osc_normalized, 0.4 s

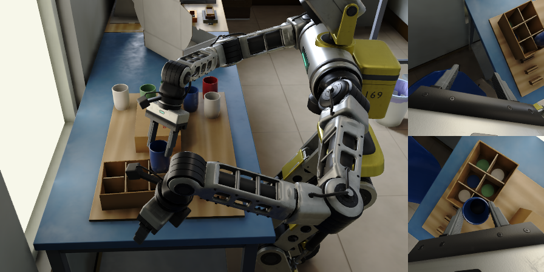R 499 185 134, 21 29 -93, 82 -58 0, 55. L 466 495 181, 37 -22 -90, -50 -86 0, 77. Base. Camera 335 1071 860, 4 -79 -61, -100 -6 1

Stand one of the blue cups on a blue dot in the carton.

[-0.001, -0.001, -0.235, 0.000, 0.000, 0.000, 0.05, 0.000, 0.000, 0.000, 0.000, 0.000, 0.000, -0.40, 0.000, 0.000, 0.000]
